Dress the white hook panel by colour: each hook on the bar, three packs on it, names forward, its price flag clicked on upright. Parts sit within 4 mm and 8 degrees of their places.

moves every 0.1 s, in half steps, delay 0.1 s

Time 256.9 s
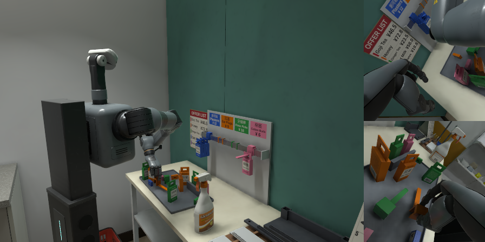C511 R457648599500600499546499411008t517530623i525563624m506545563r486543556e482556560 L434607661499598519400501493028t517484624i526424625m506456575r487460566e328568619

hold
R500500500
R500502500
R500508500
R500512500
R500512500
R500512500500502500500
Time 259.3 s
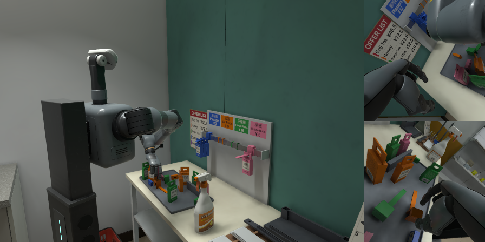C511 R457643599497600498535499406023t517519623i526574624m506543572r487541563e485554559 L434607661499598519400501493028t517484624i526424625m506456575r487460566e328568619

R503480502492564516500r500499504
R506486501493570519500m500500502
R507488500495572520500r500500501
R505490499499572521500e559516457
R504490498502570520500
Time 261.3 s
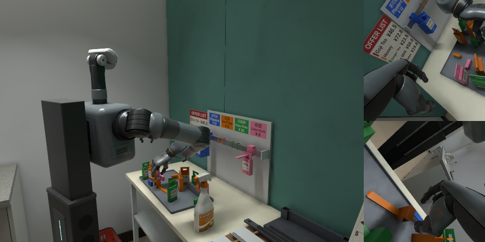C511 R458643600472591529415490448027t517517623i526576624m506544575r487540567e515569526 L434607661499598519400501493028t517484624i526424625m506456575r487460566e328568619

R499538497498502499500t500503501i500498501
R501534498t500508501i499493501
R500522500t500511500i499489500
Rt500512500i499487500
Rt501503499i500495499
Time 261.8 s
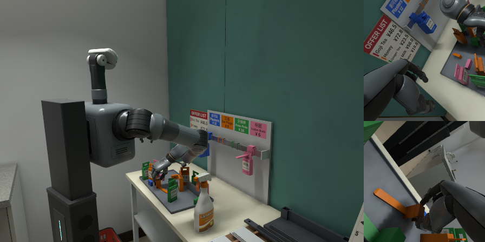C511 R458650600472592529415490449015t516524624i525568626m506544575r487540567e513573527 L434607661499598519400501493028t517484624i526424625m506456575r487460566e328568619

Rt502507498i500492497m500500497r500500498
R500502500t502513496i499488495r500500497
Ri499488496m500500497r500500497
Rt502513497i499487497m500500497r500500497
R500496500m500500497r500500497
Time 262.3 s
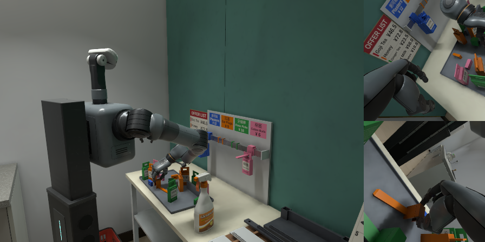C511 R458650600472592529415490449014t516525623i525567625m506544571r487540563e513573527 L435607661499598519400501493028t517484624i526424625m506456575r487460566e328568619

R500478500m500500497r500500497
R504454500500502500500i499487496m500500497r500500497
R519434500500512500500
R538422500500522500500m500500497r500501497
R564420499500536500500
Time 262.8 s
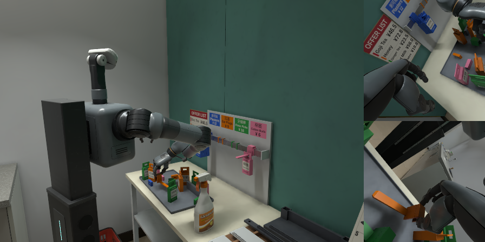C511 R462638600475592531410490456014t516525623i525567625m506544567r487541559e518566522 L434607661499598519400501493028t517484624i526424625m506456575r487460566e328568619

R583424502500548500500
R592428502499554502500t503513497m500501498r500501499
R594428503499554502500
R593428505500554500500
R591428504498554499500
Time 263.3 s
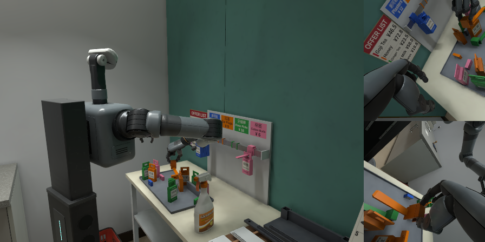C511 R489616601495592539401491509015t516525623i525567625m506545564r487542557e527553503 L435607661499598519400501493028t517484624i526424625m506456575r487460566e328568619

R591428504498554499500
R593428505500556500500e504444448
R593428505499556502500
R593428505500554500500
R593430505500554500500
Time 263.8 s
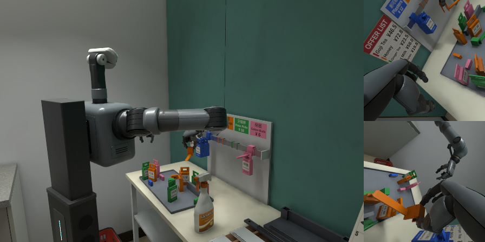C511 R512598602512592536415491553015t516525623i525567625m506545564r487542557e528539490 L435607661499598519400501493028t517484624i526424625m506456575r487460566e328568619

R593428505500554500500
R593428505498554499500
R592428507498554499500
R588436509499550502500
R583448513499542502500
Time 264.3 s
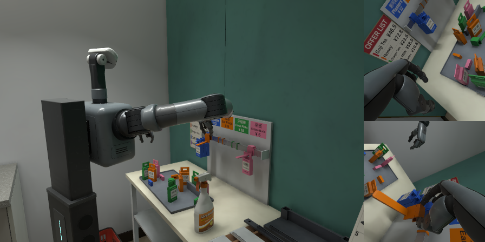C511 R538579604527593525451491587015t516525623i525567625m506545564r487542557e526527487 L434607661499598519400501493028t517484624i526424625m506456575r487460566e328568619

R575470520500528500500
R564490522501516498500
R544502520
R528504515500502500500
R514504508
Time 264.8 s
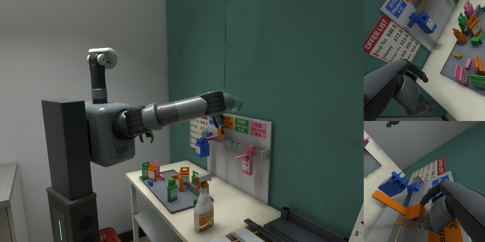C511 R553576609530593520464491593015t516525623i525567625m506545564r487542557e526527494 L435607661499598519400501493028t517484624i526424625m506456575r487460566e328568619

hold
hold
hold
R498502499500502500500t504513497r500501500
R498504499500504500500
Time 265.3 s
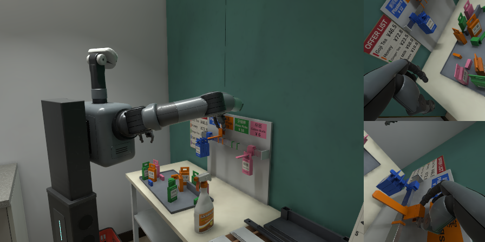C511 R553577609530593520465491593015t516525623i525567625m506545564r486542557e526528495 L435607661499598519400501493028t517484624i526424625m506456575r487460566e328568619

R499508497500506500500
R499512497502506501500
R499518497
R500522500499502502500
R500524500
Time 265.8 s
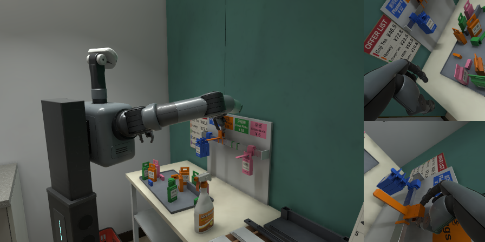C511 R553581609530593519468491594015t517525623i525567625m506545564r486543557e526528494 L435607661499598519400501493028t517484624i526424625m506456575r487460566e328568619

R500526500
R498526499
R498524499
R500518500
R500512500
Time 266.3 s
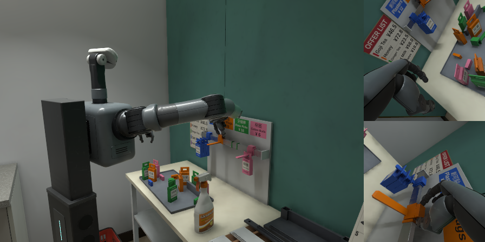C511 R553587609530593519469491594015t516525623i525567625m506545564r486543557e527531495 L435607661499598519400501493028t517484624i526424625m506456575r487460566e328568619

hold
hold
Rt503510498i499491497 L502504489501490498500t500497500i500502500
Rt501503499i500497499 L505512477504478498500t500495500i499505500
Rt500499500i500501500 L507522458509462496500t500495500
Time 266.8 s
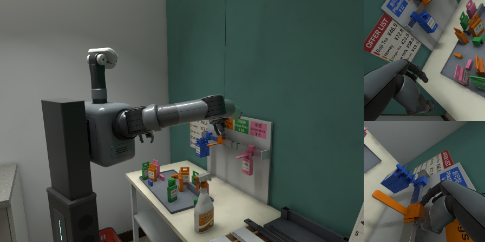C511 R553587609530593519469491595016t516524623i525567624m506545564r486543557e527531495 L435608658498598521402502482023t517481624i526427625m506456575r487460566e328569618

Rt500499500i500501500 L510530441513450494500t500495500i499505500e501564472
Rt500499500i500502500 L515532425516446493500t500496500i499505500e517586468
R498500499t500498500i500503500 L518530417515450495500t500496500
R491488495t501495500i501506500m500500502r500499501 L521526408514458497500
R484474488t501494500i501507500m500499505r500499505 L523528401510466499500t501493499i500507499m500500498r500500498
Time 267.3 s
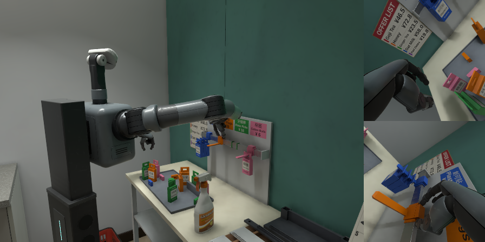C511 R552587608530593519469491594021t516521623i526571624m506545564r486543557e527531494 L439616639492595530417510445015t517476624i525433625m506456575r487460566e333589610

R476476471499504502500m500498507r500497507 L521526396507474500500t500499500i500502500m500500501r500500501
R472492450497506505500m500499507r500498507 L520530398507482500500i500498500m500500501r500500501
R476522429493512507500m500500506r500499505 L518538410504488500500
R480552413490516508500 L514546427503490499500
R483566405489516510500 L512558446502492501500e521526478
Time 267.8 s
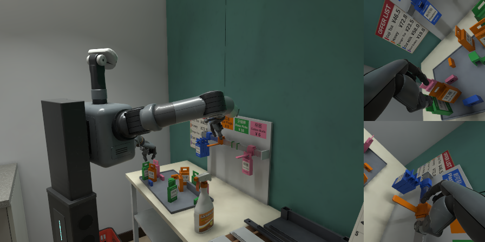C511 R546589593528595512477494597027t517516623i526577625m506543574r487540566e525526481 L444626614488594533428515432014t517475624i525432625m506456575r487460567e346604603

R482570402490516513500 L507568465
R484566408490518513500 L503572483500498500500
R484560415490516513500 L500570493
R487544436494512510500 L498556499
R492530460496506507500 L499536502
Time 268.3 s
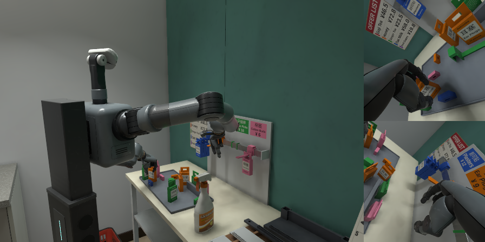C511 R541606569518598502492500600027t517516623i526577625m506544574r487540566e520527466 L445643609487593533430515430014t517475624i525432625m506456575r487460567e347607598

R496514484 L499516502
R500504496
hold
L500500500
hold
L500506500
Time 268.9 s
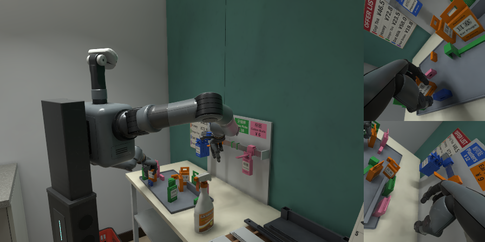C511 R541607567517599501492501600027t517516623i526577625m506544574r487540566e520527464 L445646610487594533430515430014t517475624i525432625m506456575r487460567e346607598

L500512500
L500522500
L500530500e501500503
R500500500500502500500 L498534499
L499534502502500501500t500497500i500502500
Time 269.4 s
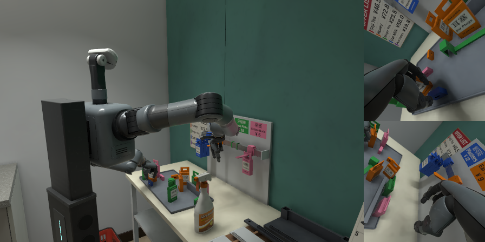C511 R541607567517598500493501600027t517516623i526577625m506544574r487540566e519527464 L445652610487593533430515430014t517475624i525432625m506456575r487460567e346607598

L500526500t500495500i500504500
L500516500t500495500
Lt500495500i500504500
Lt500496500i500504500
Lt500496500i500504500
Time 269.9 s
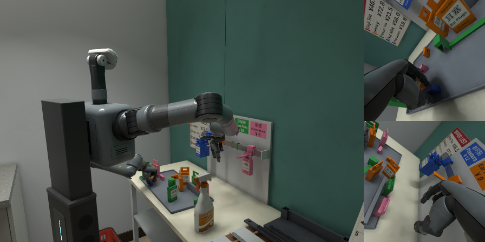C511 R541607567517599500493501600027t517516623i526577625m506544574r487540566e519527464 L445656610486593534430515430005t517468624i525438625m506456575r487460567e346608597

Lt500496500i500504500
Lt500498500i500505500
Lt501496499i500504499m500500499
L500496500t501491497i499508497m500500497r500500497
L502476497500506500500t501486495i499511495
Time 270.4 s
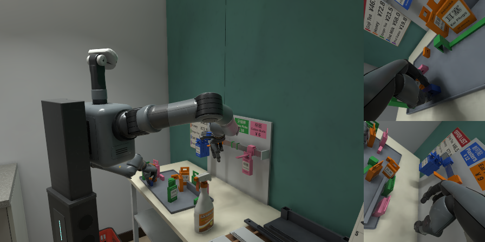C511 R541607567517599500493501600027t517516623i526577625m506544574r487540566e519527464 L445655610486593534429515431001t516465623i525441625m506456573r487460565e346608597

L505458491500516500500m500500497r500500497
L515464483500538500500t503487496i499513495m500500497r500500497
L523482474499560502500m500500497r500500497e478456548
L525492471499570502500m500500497r500500497e477446556
L526494469498572499500e482442557
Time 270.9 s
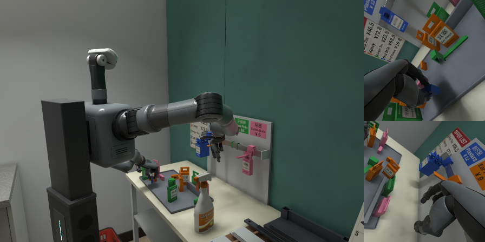C511 R541607567517599500493501600027t517516623i526577625m506544574r487540566e520527464 L450649605499593536408514464000t515464623i525441624m506456569r487460561e342599606

L528494470498574499500m500500497r500499497
L528492470498574499500
L527492472498574499500m500500497r500499498
L529492471497576501500
L531494472497576501500t504488496m500499498r500499499
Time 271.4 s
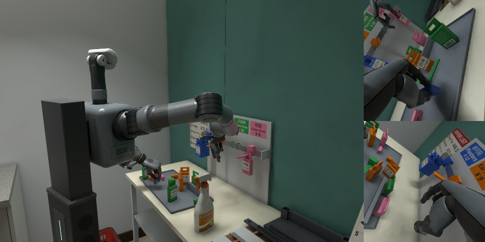C511 R541607567517598500493501600027t517516623i526577625m506544574r487540566e520527464 L459646595524593526408513537000t515464623i525441624m506456565r487458558e344583621

L530494474497574501500
L527494474497570501500
L526494476498566499500e602394555
Re500494504 L523504481500556500500e608404538
L520518486499544502500e613412522
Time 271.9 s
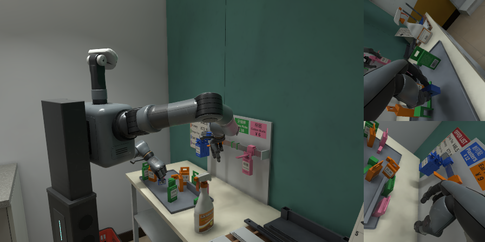C511 R541607567517599500493501600027t517516623i526577625m506544574r487540566e519526465 L466646589535593509441514579000t516464623i525441624m506455564r487458557e367560636

L511530493499528502500
L504534500
L500526500
hold
hold
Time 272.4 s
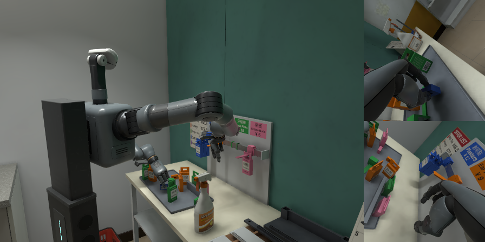C511 R541607567517599500493501600027t517516623i526577625m506544574r487540566e519526465 L468652587535594505451514586000t516465623i525441624m506455564r487458557e378555636

L500500500
hold
L500502500
L499504502498496499500t505488496r500499499
L499510502495490497500
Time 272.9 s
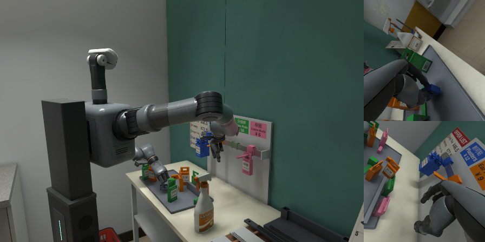C511 R541607567517599500493501600027t517516623i526577625m506544574r487540566e519526465 L468653588535594505450515585000t516465623i525441624m506455564r486457557e377557636

L497516501490484496500
L497514501492486498500
L497510501495490497500
R500500500 L500506500
hold
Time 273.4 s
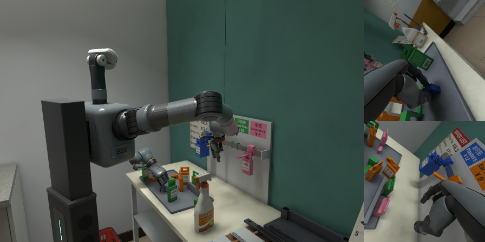C511 R541607567517599500493501600027t517516623i526577625m506544574r487540566e519526465 L467656588537593503442520579001t517465623i525441624m506455564r486457556e369567634

L500500500500498500500
hold
hold
Lt503488497i499512496
Lt501495499i499505499
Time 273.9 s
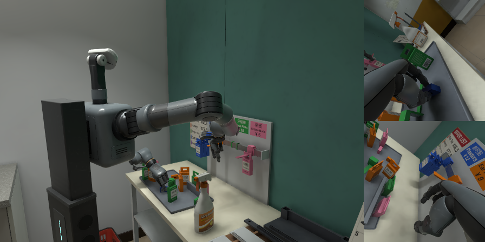C511 R541607567517599500493501600027t517516623i526577625m506544574r487540566e519526465 L467656588537593503441520578001t517465623i525441625m506455564r486457556e369567634

Lt500501500i500499500
hold
Lt500502500i500499500
Lt500502500i500498500
Lt500504500i500496500
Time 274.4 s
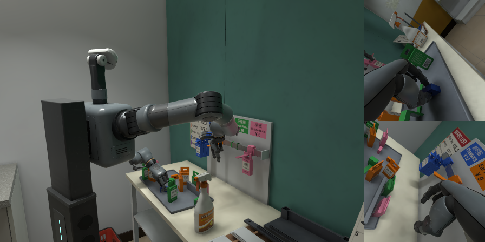C511 R541607567517599500493501600027t517516623i526577625m506544574r487540566e519526465 L467656588537593503441520578005t517467623i525438625m506455564r486457556e369567634

L500486500t501507500i501494500m500501505r500502504
L500472500t500502500i500499500m500500506r500503506
L501458498501494498500t500506500i500496500m500500506r500502507
L500452496503484499500t500510500i501491500m500500505r500501506
L499464495505468499500t500515500i501485500m500501505r500500504
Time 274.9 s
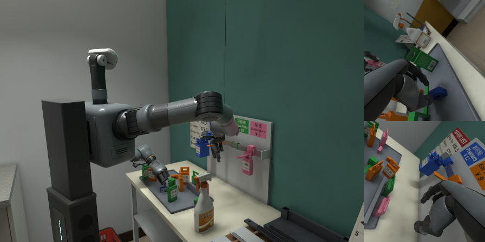C511 R541607567517599500493501600027t517516623i526577625m506544574r487540566e519526465 L468648588537593506437520575017t517476624i526431625m506455571r487460564e363567633

L498478496508454498500t500514500i501487500r500500503e422606440
L499488497509444496500i501492500e432622419
L502490497511436497500e452628398
L504494498513430498500e476622389
L505492496513428501500
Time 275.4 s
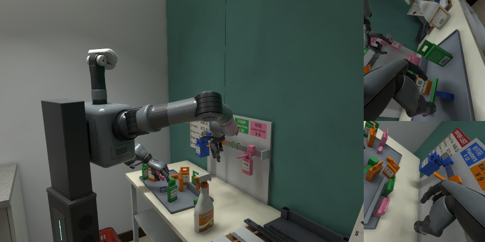C511 R541607567517599500493501600027t517516623i526577625m506544574r487540566e519526465 L467644588527591531408516536036t517490624i527418625m506456575r487460567e349597612

L505494496512430503500
L506492494514430504500
L506494494513432506500
L506496494510434506500
L506512494509450505500e559526445
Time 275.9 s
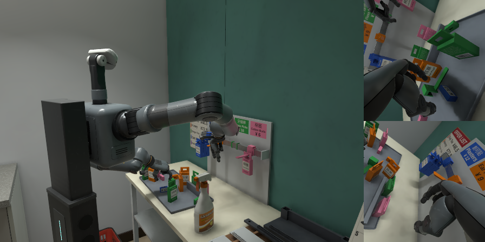C511 R541607567517599500493501600027t517516623i526577625m506544574r487540566e519526465 L467643588497587549404511474037t517490624i527418625m506456575r487460567e362616588

L503534495505472503500
L502534497503490502500
L501518498
L500504500500500500500
hold
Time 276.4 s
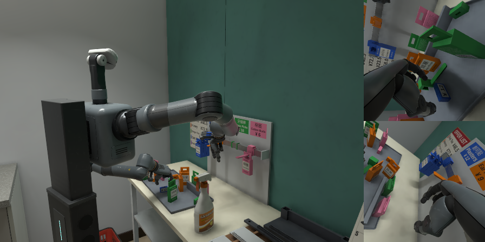C511 R541607567517599500493501600027t517516623i526577625m506544574r487540566e519526465 L467648588489586550408510462037t517490624i527418625m506456575r487460567e366617584

hold
L501506498500498500500
L500514500500496500500
L501526498500492500500
L501538498500488500500t500498500
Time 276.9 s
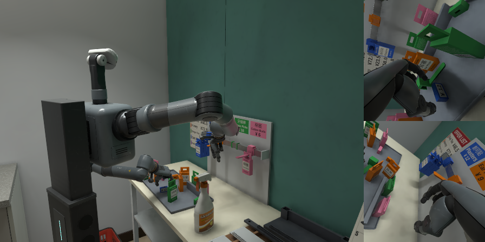C511 R541607567517599500493501600027t517516623i526577625m506544574r487540566e519526465 L467652588487586550409510459037t517490624i527418625m506456575r487460567e366618582

L501538498500488500500t500493500i499506500
L500530500500492500500t500487500i499511500
L500516500501494498500i499512500
Lt500495500i500504500
Lt501493499i499509498m500500499r500500499
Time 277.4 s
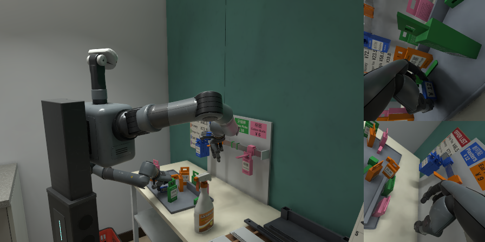C511 R541607567517599500493501600027t517516623i526577625m506544574r487540566e519526465 L467658587484586549413511453024t516481624i526425626m506456575r487460567e368619579

Lt503483496i499519494m500500497r500500497
Lt503476494i498526492
Lt504475494m500500497r500500497
Lt505472493i498526492m500500497r500500497
L500490500m500500497r500500497
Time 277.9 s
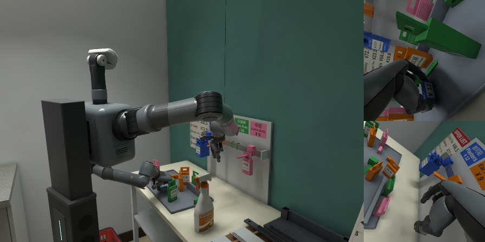C511 R541607567517599500493501600027t517516623i526577625m506544574r487540566e519526465 L467658587484586549413511453023t515481623i526427624m506456570r487460563e368619579

L500474500m500500497r500500497
L502448501500502500500
L505424503500506500500m500500497r500499497e508496514
L513410513500518500500e512492531
L526410523499530502500m500500497r500499498e511488544
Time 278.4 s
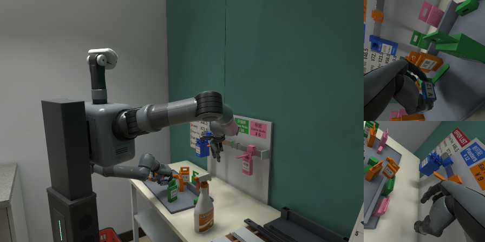C511 R541607567517599500493501600027t517516623i526577625m506544574r487540566e519526465 L468643589487586550410511458023t515481623i526427625m506456566r487459558e369618583

L540416534499546502500
L553422547500560500500
L559424553500568500500m500499499r500499499
L563424555498572499500
L563424557498574499500
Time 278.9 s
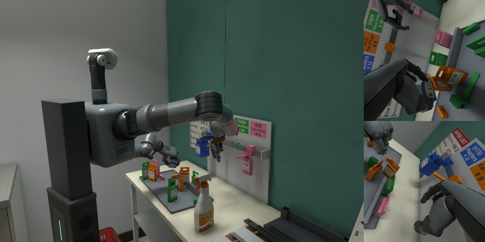C511 R541607567517599500493501600027t517516623i526577625m506544574r487540566e519526465 L483621601514586549401509512023t515481623i526427625m506455564r486458557e372609603

L563424557498574499500
L563424557498572499500
L563426557498570499500
L563434557498562499500t507472493i498527492
L564446553498548499500
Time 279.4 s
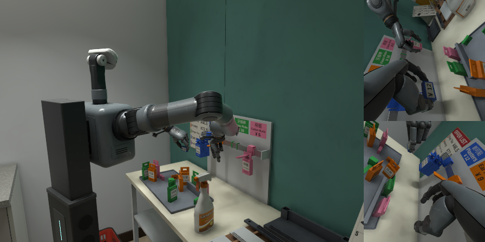C511 R541607567517599500493501600027t517516623i526577625m506544574r487540566e519526465 L501601615541586531428509569023t515481623i526427625m506455563r486457556e381584626

L557464542498532499500
L546484528498516499500
L529496518
hold
hold
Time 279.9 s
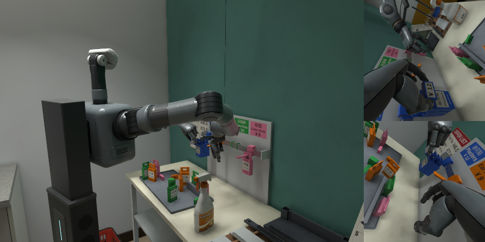C511 R541607567517599500493501600027t517516623i526577625m506544574r487540566e519526465 L512597622545586523440510579023t516481624i526427625m506455563r486457556e392576627

hold
hold
L502502501
L503502502
L505500503501498498500
